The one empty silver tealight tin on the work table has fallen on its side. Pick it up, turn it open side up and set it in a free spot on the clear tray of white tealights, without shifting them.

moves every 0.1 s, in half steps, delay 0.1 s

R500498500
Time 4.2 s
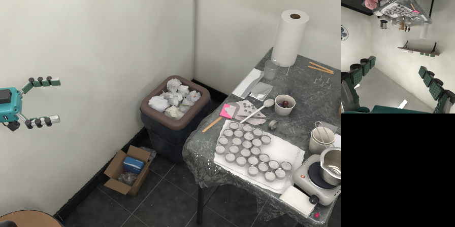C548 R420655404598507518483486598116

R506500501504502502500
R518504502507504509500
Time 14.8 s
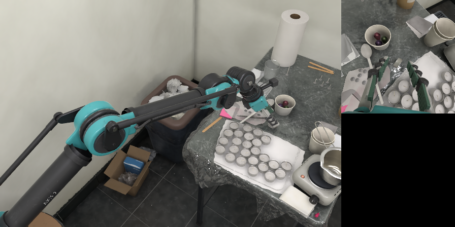C548 R589731449557582510518499402056

R499486494502466500500
R500486496500464500500
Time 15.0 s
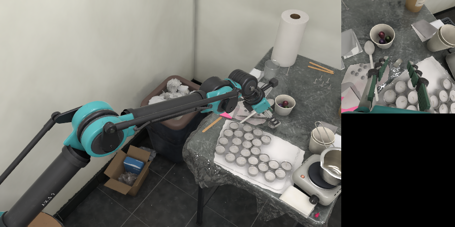C548 R589730448555582518530500405056

R498488496500464500500
R498488496502464500500
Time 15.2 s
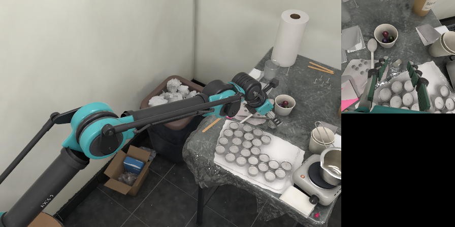C548 R589729448552582525543500410056

R498488496502464500500
R500488496500464500500
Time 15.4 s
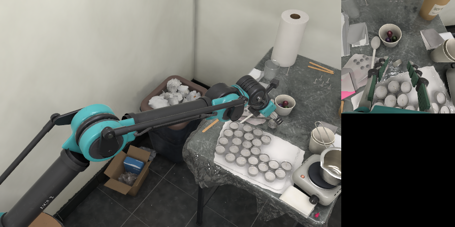C548 R589728448548582532555500417056

R500488496500464500500
R500490496500466500500
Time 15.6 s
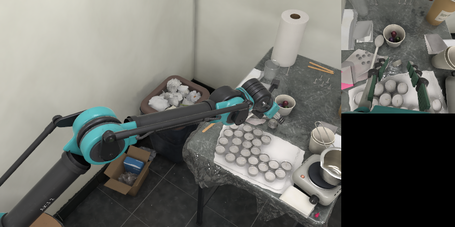C548 R589727447542582540569500428056

R501494494502466498500
R498498496502464498500
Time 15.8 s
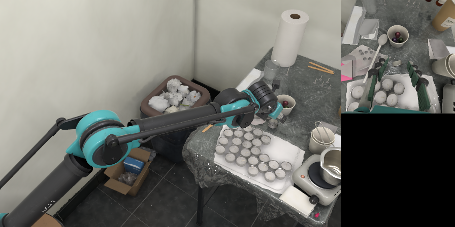C548 R590727447538582544576500434056

R501502494500464500500
R500504496500464500500
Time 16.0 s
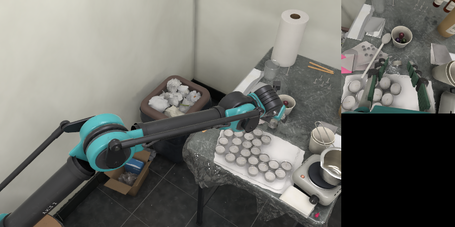C548 R590727446530581550586500449056

R500504496502466500500
R500500496502472500500
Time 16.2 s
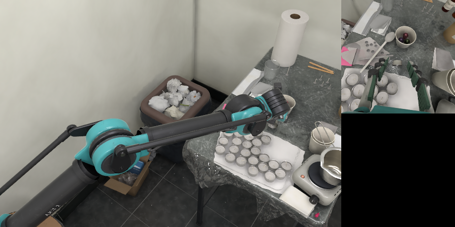C548 R590728446525581553591500458056

R500500498500480500500
R498498500500490500500
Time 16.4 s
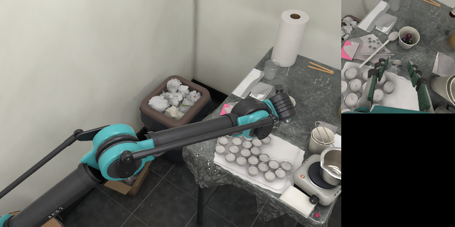C548 R590729446519581555594500467056

hold
hold
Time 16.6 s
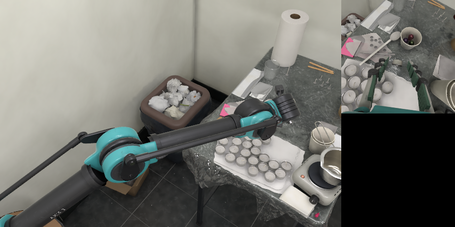C548 R590729446518581556595500469056

hold
R498516500500504500500
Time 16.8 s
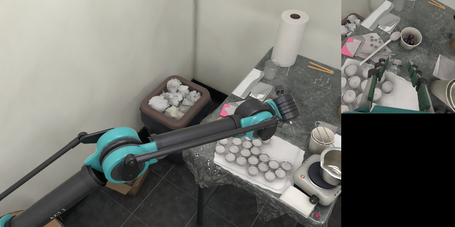C548 R590729446518581556595500469056

R496536500500506500500
R496538500
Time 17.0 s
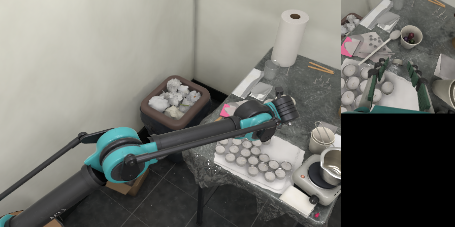C548 R590735446519581555594500467056

R496528498500502500500
R498518498500502500500
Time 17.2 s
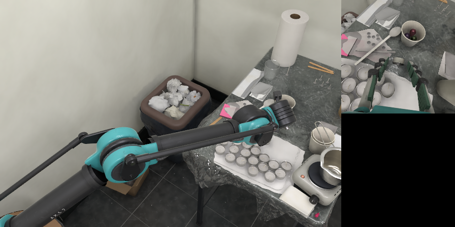C548 R590737445520581555594500466056

R498510500
R498502500
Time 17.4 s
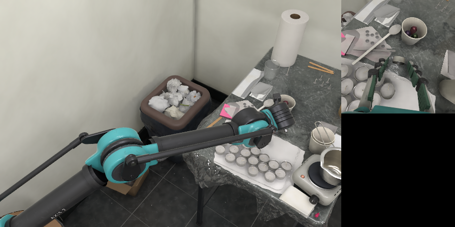C548 R590739445520581555594500466056

hold
R498496500500500500476
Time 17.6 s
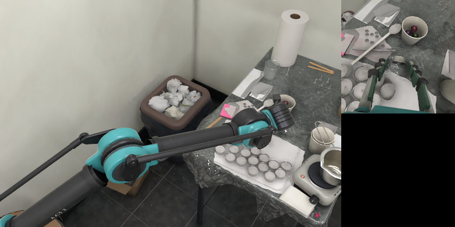C548 R590739445520581555594500466056

hold
hold
hold
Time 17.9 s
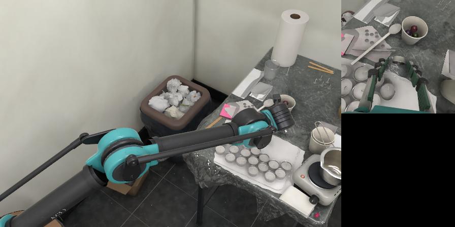C548 R590739446520581555594500466049

hold
hold
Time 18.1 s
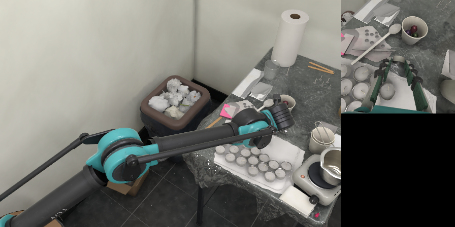C548 R590739446520581555594500466035

hold
hold
R496484498498500498500
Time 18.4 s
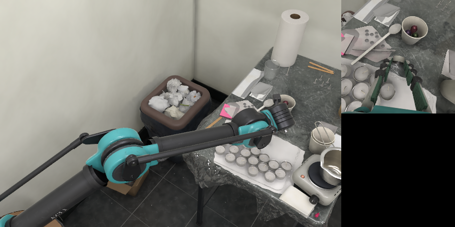C548 R590739446520581555594500466035

R496472496496498498500
R498470496489490495500
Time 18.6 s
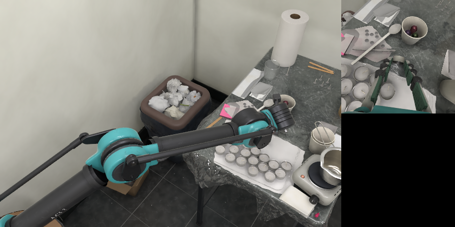C548 R590737445520581555594499466035

R500474496483484490500
R499476494477480487500
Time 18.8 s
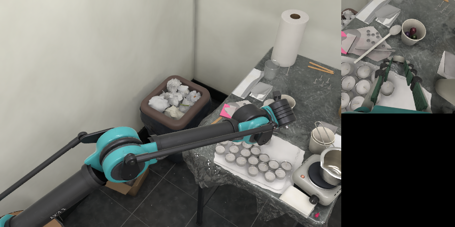C548 R590734445520584550596494473035

R499476490473478487500
R499476488474478485500
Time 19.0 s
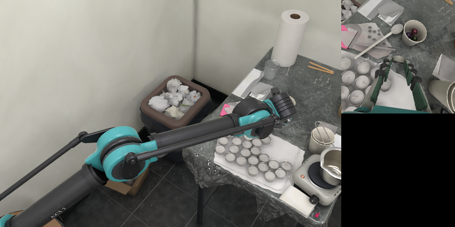C548 R590732444519587545597489480035

R500476484474478485500
R498480482474478485500
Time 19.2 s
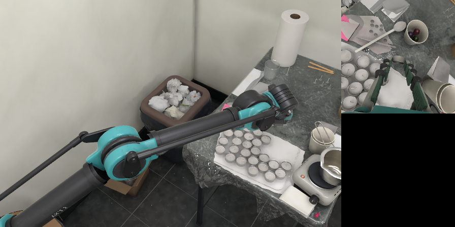C548 R591730442521591536598480492035

R498482484473478487500
R498484484473478487500
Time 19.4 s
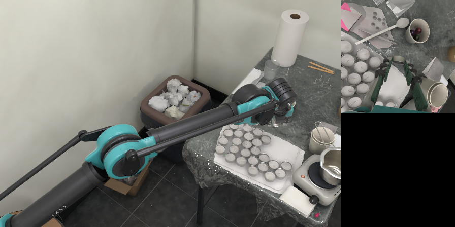C548 R591729440523592530597476500035

R500484482472478485500
R500486480472478485500
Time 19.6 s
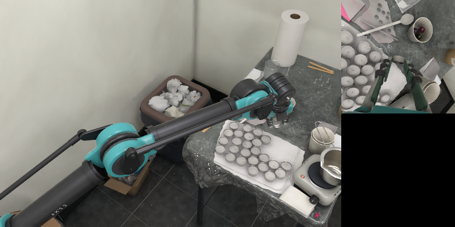C548 R591727438525594523595472512035

R498488480474476485500
R498490482473476487500
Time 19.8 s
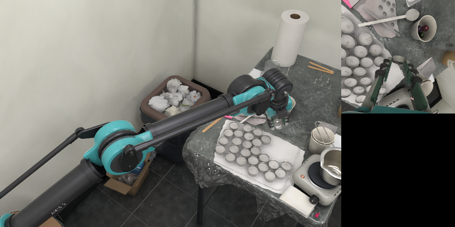C548 R591726435530595514591468526035

R498492482473478487500
R496492479474478485500
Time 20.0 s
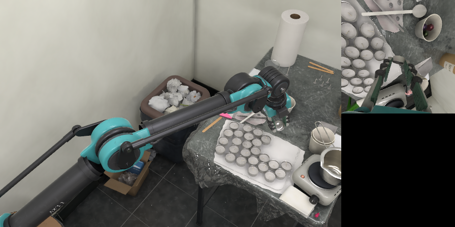C548 R591726434533594507586467538035

R496494479474478485500
R496496481471478487500
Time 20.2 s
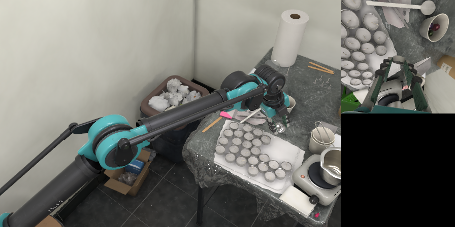C548 R591725432537593502582466546035

R496496481471478487500
R498498480474478485500
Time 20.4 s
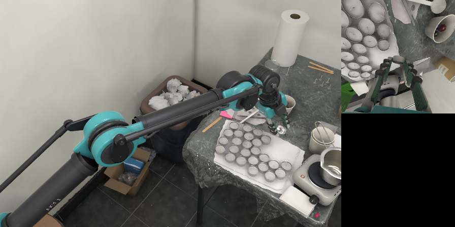C548 R591725429543590494574468559035

R498500480473478487500
R496500479471478487500
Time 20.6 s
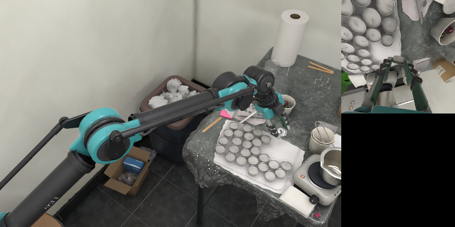C548 R591726427549587489567471568035

R496500481474478485500
R496504481474478485500
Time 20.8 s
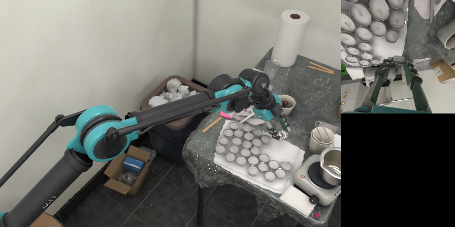C548 R591726425553583486561474575035

R496506481473478487500
R496508483473478487500
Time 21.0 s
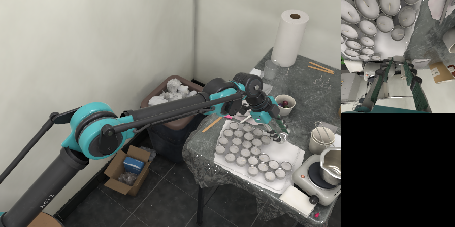C548 R591727423559579482553479582035

R496510485473478487500
R495514487471478487500
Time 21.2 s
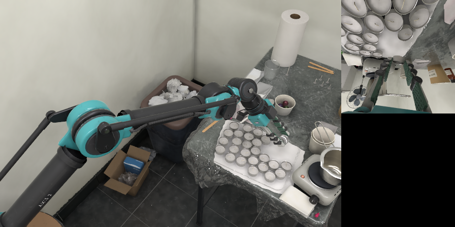C548 R591729421565574480544485588035

R495514491473478487500
R494512495479482490500
